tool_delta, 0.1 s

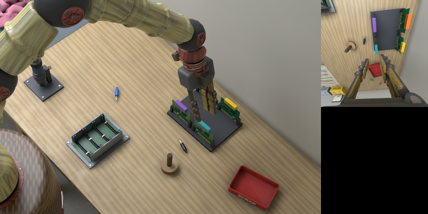R 139 1302 854, 19 96 -21, 76 -1 65, 36. Camera 1483, 1 83 55, 100 -1 0

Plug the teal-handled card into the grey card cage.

R509513514500494495500
